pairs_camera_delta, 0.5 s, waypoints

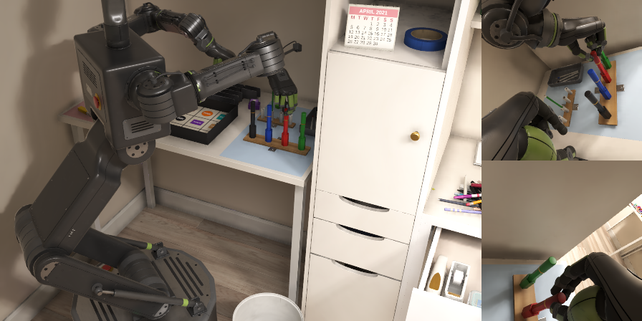R 148 -164 1830, 0 84 55, 45 49 -75, 6, tips 15 37 124, 24 57 125, 7 58 125, -10 41 57, -22 41 52. L -48 -263 1884, 1 84 55, -98 10 -14, 8, tips 15 -30 125, 16 -63 126, 6 -43 74, -10 -40 66, -22 -39 59. Base. Camera 1006, 0 -84 -55

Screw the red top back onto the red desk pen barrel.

R: position x=+0 y=+0 z=-1 rotation rx=+0.2 ry=+44.6 rz=+29.4 grip=-6 thumb thumb_x=+2 thumb_y=+17 thumb_z=-6 index index_x=-3 index_y=-8 index_z=-3 middle middle_x=-1 middle_y=-7 middle_z=-3 ring ring_x=-1 ring_y=+1 ring_z=-1 little little_x=+0 little_y=+1 little_z=-1 | L: position x=+0 y=+0 z=+0 rotation rx=-0.5 ry=-0.2 rz=+0.3 grip=+1 index index_x=+0 index_y=+0 index_z=+0 middle middle_x=+0 middle_y=+0 middle_z=-1 ring ring_x=+0 ring_y=+0 ring_z=+0 little little_x=+0 little_y=+0 little_z=+0 | base forward=-1 left=+0 turn_left=+0.0
